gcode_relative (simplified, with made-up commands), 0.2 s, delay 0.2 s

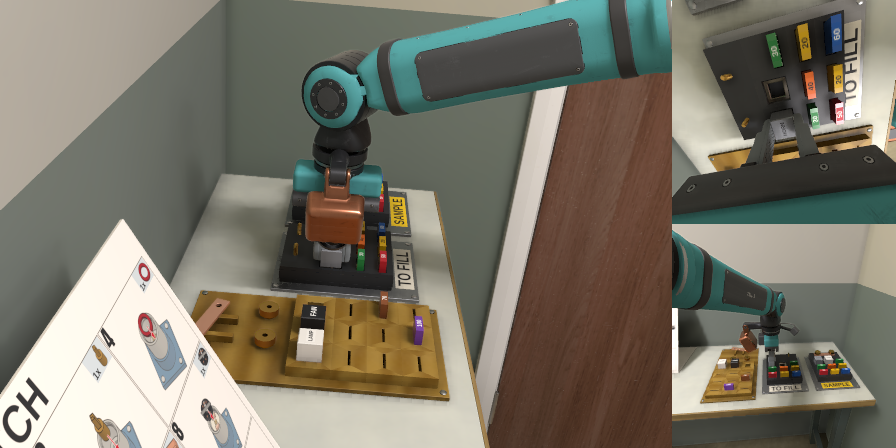R 456 -363 50, 0 0 -100, -95 31 0, 27. Camera 710 424 521, -27 -84 -46, -96 27 7

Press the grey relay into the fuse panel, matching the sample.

G91 G1 X0.5 Y-0.9 Z2.8 A-0.2 B0.0 C0.0 S41.8
